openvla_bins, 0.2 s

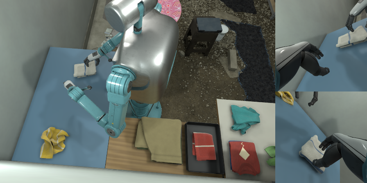R -347 -205 1339, -28 45 85, -93 10 -36, 49, tips 15 15 125, 21 78 125, 4 79 125. L -434 -16 1169, -17 26 95, 70 71 -7, 46, tips 15 -16 124, 21 -78 125, 4 -78 125. Base. Camera 1213, 2 -40 -92

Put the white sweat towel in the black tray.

126 134 135 129 135 135 128 128 128 128 128 128 128 128 128 128 128 128 128 128 128 128 122 128 128 128 128 128 128 128 128 128 128 128 128
